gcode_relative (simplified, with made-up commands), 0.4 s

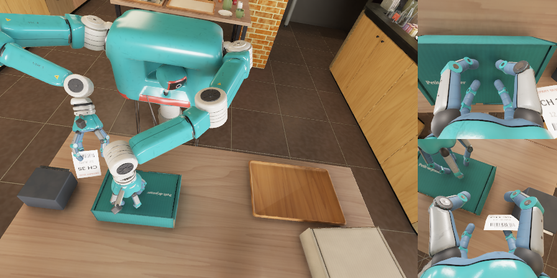R 439 -165 1014, 59 24 -77, -23 -86 -45, 88, tips 0 -46 123, 45 0 123, 0 55 122, -46 0 123. L 540 -25 945, 0 -2 -100, 73 -68 1, 44, tips 0 28 123, 29 0 123, 0 -29 123, -28 0 123. Base. Camera 857 166 1636, -66 5 -75, -8 99 13

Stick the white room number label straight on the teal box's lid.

T1 G91 G1 X0.0 Y0.0 Z0.0 A0.0 B0.0 C0.0 S80.1
T1 M100 (middle) 0.0 -7.0 1.0
T2 G91 G1 X-36.6 Y-0.4 Z-7.0 A0.2 B0.2 C0.1 S44.3
